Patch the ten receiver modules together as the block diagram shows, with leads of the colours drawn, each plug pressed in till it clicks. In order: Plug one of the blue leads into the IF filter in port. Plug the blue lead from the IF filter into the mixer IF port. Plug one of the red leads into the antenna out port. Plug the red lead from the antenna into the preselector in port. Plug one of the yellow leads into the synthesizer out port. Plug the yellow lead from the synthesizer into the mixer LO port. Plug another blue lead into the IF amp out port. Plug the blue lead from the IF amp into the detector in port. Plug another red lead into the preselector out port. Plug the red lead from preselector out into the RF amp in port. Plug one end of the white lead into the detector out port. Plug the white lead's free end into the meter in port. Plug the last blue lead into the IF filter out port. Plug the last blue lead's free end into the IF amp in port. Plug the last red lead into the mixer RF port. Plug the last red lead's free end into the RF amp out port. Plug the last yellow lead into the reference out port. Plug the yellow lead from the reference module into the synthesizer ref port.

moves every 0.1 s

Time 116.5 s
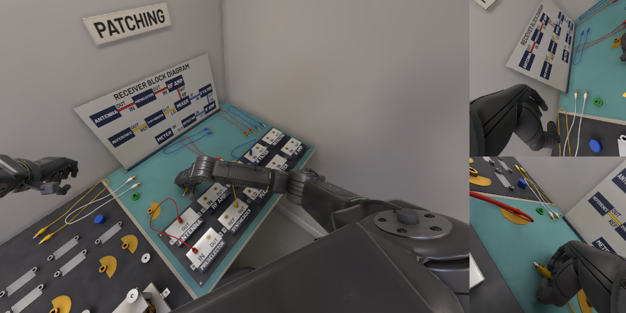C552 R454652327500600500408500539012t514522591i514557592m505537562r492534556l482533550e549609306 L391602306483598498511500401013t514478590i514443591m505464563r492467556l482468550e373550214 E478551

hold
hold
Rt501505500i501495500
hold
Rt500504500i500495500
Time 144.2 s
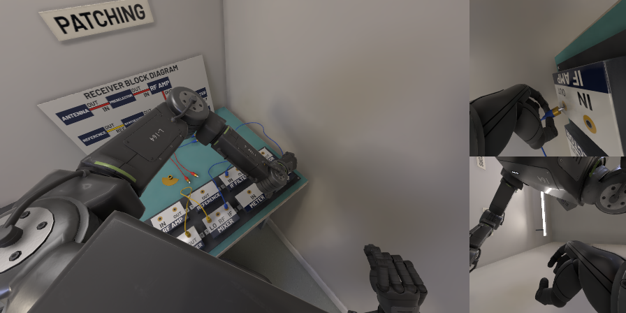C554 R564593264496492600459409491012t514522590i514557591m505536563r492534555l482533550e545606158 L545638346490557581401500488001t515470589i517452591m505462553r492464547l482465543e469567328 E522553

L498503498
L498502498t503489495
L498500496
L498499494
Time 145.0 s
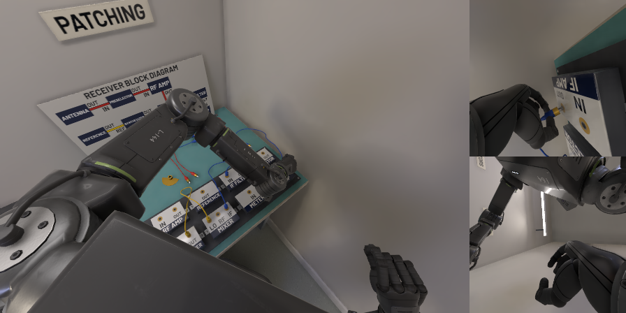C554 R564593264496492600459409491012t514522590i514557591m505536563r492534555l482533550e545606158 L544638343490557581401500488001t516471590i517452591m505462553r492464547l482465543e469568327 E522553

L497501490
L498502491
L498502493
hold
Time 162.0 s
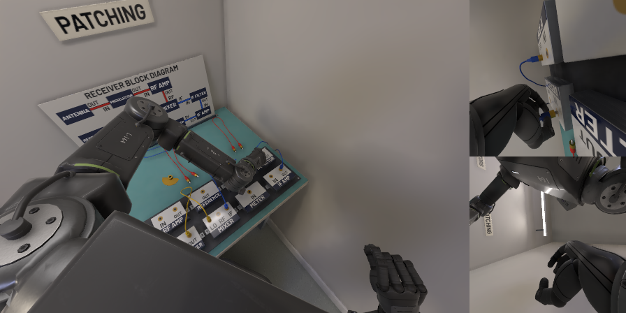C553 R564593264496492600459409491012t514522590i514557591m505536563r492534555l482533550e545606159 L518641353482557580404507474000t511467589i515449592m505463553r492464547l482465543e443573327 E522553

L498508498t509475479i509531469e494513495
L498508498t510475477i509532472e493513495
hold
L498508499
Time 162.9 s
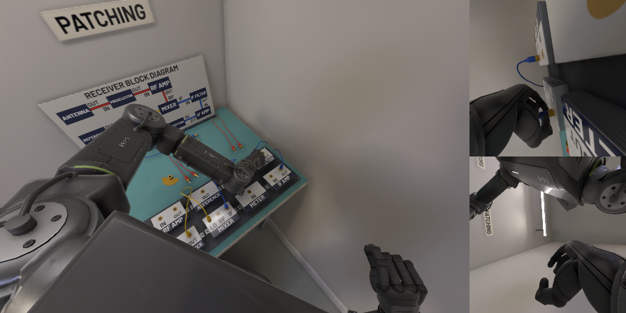C553 R564593264496492600459409491012t514522590i514557591m505536563r492534555l482533550e545606159 L517642353482557580404507474000t510465588i515447592m505463553r492464547l482465543e441577326 E522553

Lt508483487i507527480m500500502r500501501l500500501
L499497500t505498497i502512493m500500505r500502505l500501503
Lt503511502i500498499m500499507r500503506l501503505
Lt502513502i499495500m500500505r500501506l501502505
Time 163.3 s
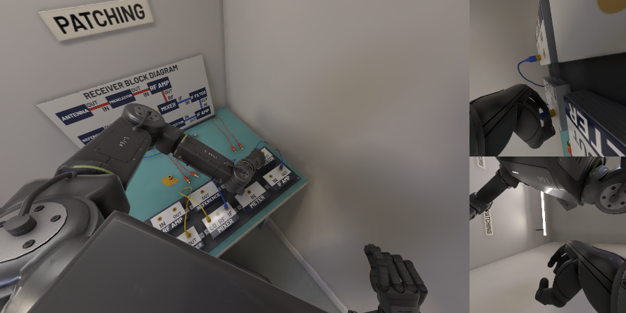C554 R564593264496492600459409491012t514522590i514557591m505536563r492534555l482533550e545606158 L517641352482557580404507474001t514468589i515448591m505463557r492466551l482466546e440576326 E522553

Lt501513502i499494500m500500504
L499499500t500505501i499496500m500501503r500500502l500500502
Li500499500
Li500501500r500500501l500500501
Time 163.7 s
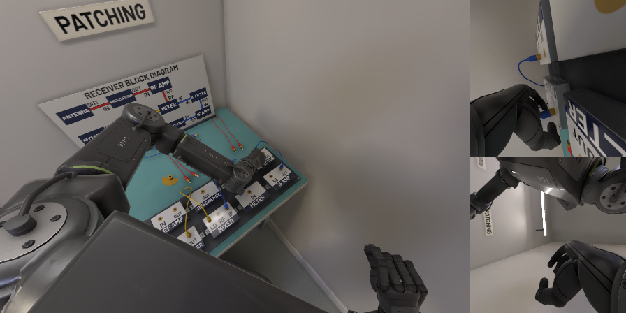C554 R564593264496492600459409491012t514522590i514557591m505536563r492534555l482533550e545606158 L517641353482557580404507474014t514479591i514442592m505463562r492466555l482467549e440576326 E522553

L500499499t500499500
L500498497m500500501
L500495495
L501491492
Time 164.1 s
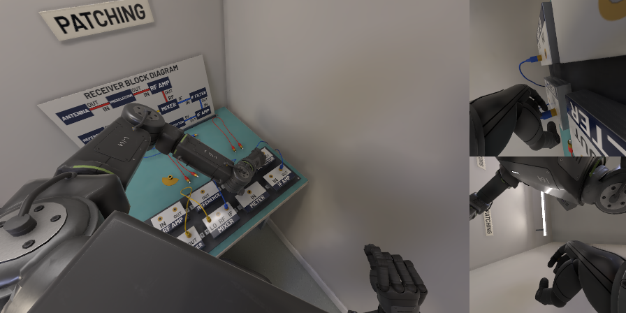C554 R564593264496492600459409491012t514522590i514557591m505536563r492534555l482533550e545606158 L517641352482557580404507474013t514478591i514443592m505463562r492466555l482467550e440576326 E522553

L501483489498499499500
L501474488495497499500
L497462493490493497500e492478504
L493454500485489494500e486471504
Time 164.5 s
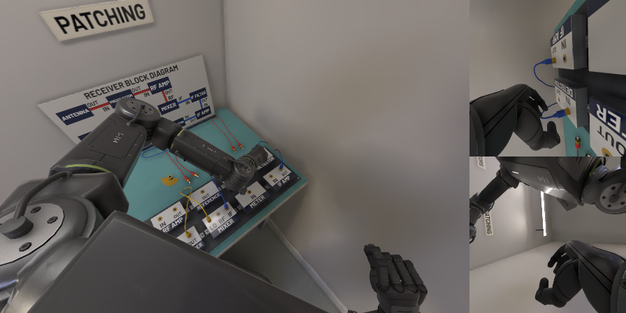C554 R564593264496492600459409491012t514522590i514557591m505536563r492534555l482533550e545606158 L517632349480563575405507469013t514478591i514443592m505463563r492466555l482467550e439573327 E522553

L485451513480484489500e474468501
L477457525477481484500e463471496
L469472537478479477500e455483489
L464490542479478473500e454494484
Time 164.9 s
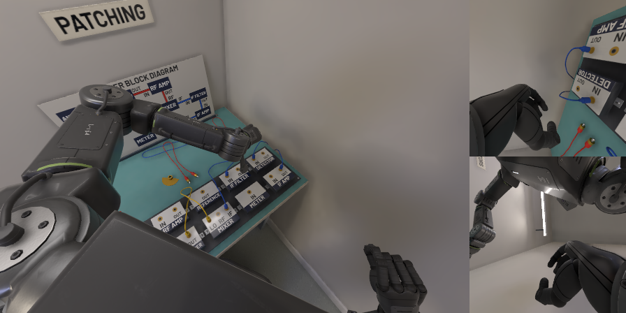C554 R564593264496492600459409491012t514522590i514557591m505536563r492534555l482533550e545606159 L510620357481583553416514447013t514478591i514443592m505463563r492466555l482467550e428564326 E522553

L464512544476478474500e461501484
L466530541471480477500e475504488
L473543534469482481500
L479548526472485484500
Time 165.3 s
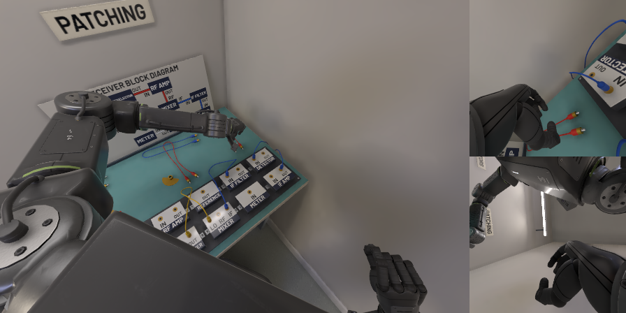C554 R564593264496492600459409491012t514522590i514557591m505536563r492534555l482533550e545606158 L500631369495598520435512425013t514478591i514443592m505463563r492466556l482467550e419565322 E522553

L486545517480489488500
L491539510488493492500
L496528504
L498518500499498498500
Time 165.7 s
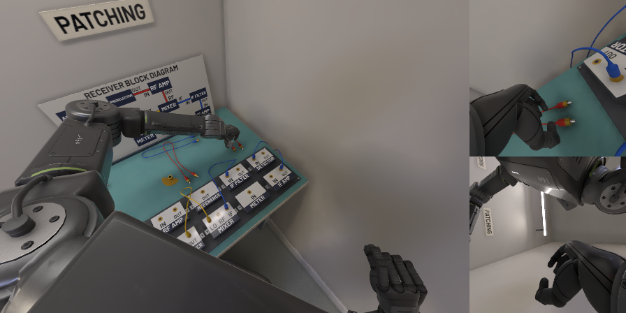C554 R564593264496492600459409491012t514522590i514557591m505536563r492534555l482533550e545606158 L497642372503600505442506419013t514478591i514443592m505463563r492466556l482467550e420569321 E522553

L500509499
hold
hold
hold
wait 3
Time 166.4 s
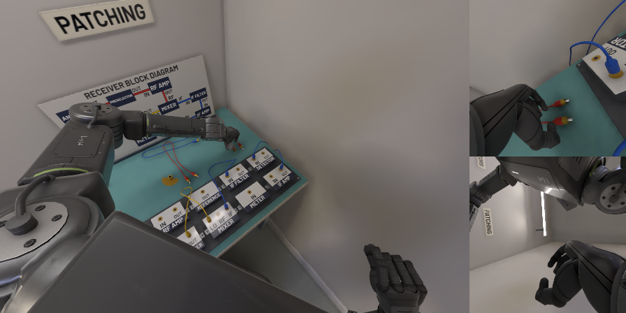C554 R564593264496492600459409491012t514522590i514557591m505536563r492534555l482533550e545606158 L497645372504600506443507418013t514478591i514443592m505463563r492466556l482467550e420571321 E522553

L501500499
hold
hold
L500499499
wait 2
L500504498501500499500t500501500i500499500
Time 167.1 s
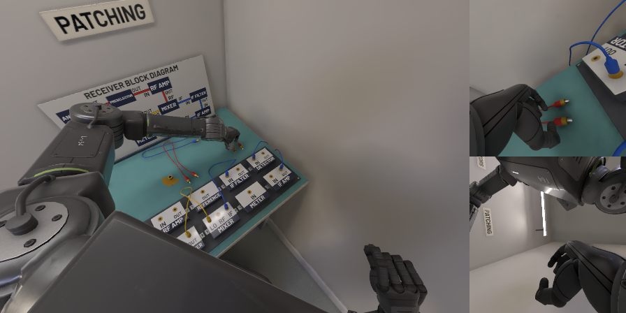C554 R564593264496492600459409491012t514522590i514557591m505536563r492534555l482533550e545606158 L497645372504600506443507418013t514478591i514443592m505463563r492466556l482467550e420571321 E522553

L500508498502499499500
L500512498502499498500
L500513499
L500512500501499499500
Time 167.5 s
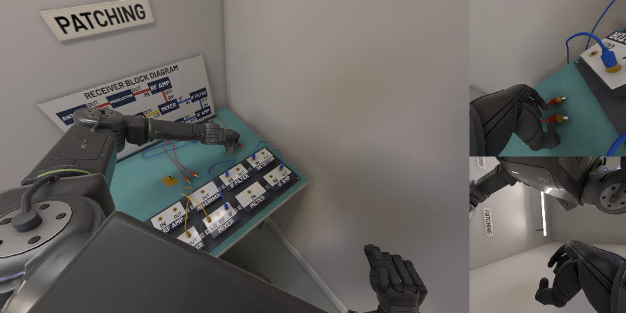C554 R564593264496492600459409491012t514522590i514557591m505536563r492534555l482533550e545606158 L498648372506600508443509418014t514479591i514442592m505463563r492466556l482467550e421574320 E522553

L501510500
L501507499
L501505499
hold
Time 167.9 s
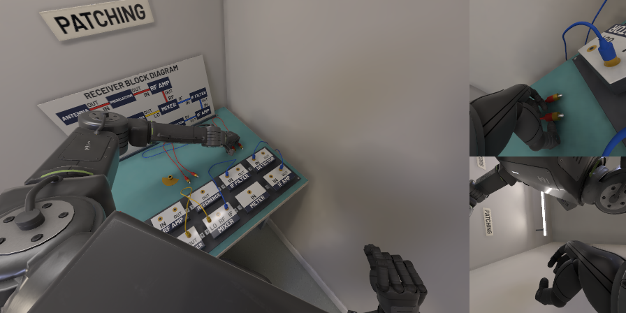C554 R564593264496492600459409491012t514522590i514557591m505536563r492534555l482533550e545606158 L498652372506600508444510418014t514479591i514442592m505463563r492466556l482467550e422576320 E522553

hold
hold
Lt501495500i501505500
hold
Li500505500
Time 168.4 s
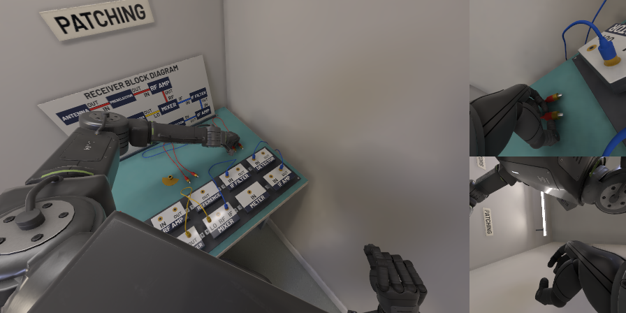C554 R564593264496492600459409491012t514522590i514557591m505536563r492534555l482533550e545606158 L498652372506600508444510418008t515475591i515447592m505463563r492466556l482467550e422576320 E522553

Lt500498500i500505500
Li501505500
Lt500498500i501505500
Lt500497498i501504498m500500499
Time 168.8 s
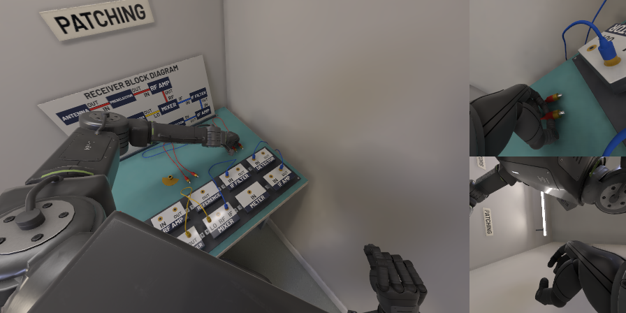C554 R564593264496492600459409491012t514522590i514557591m505536563r492534555l482533550e545606158 L498652372506600508444510418004t515474591i516451592m506463563r492466556l482467550e422576320 E522553

Lt501488493i502512492m500500497r500500498l500500498
Lt503480487i504518485
Lt503479486i504519485m500500497r500500497l501500498
Lt503478487i503520486m500500497l501499498
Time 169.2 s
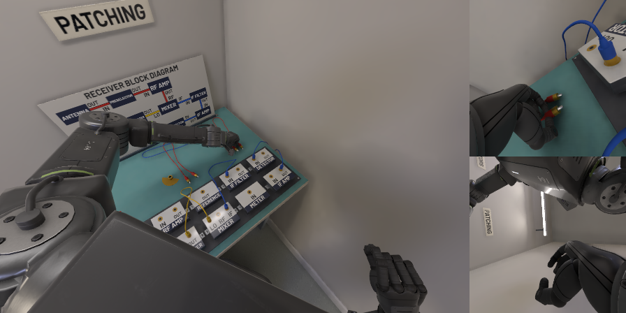C554 R564593264496492600459409491012t514522590i514557591m505536563r492534555l482533550e545606158 L498652372506600508444510418000t515470588i516453590m506463559r492466553l482467548e422576320 E522553

Lt503479488r500500498
Li505520485m500500497r500500498l500500498
Lt503483490i504518488r500500498l500500498
Lt502487493i503514491m500500498r500500498
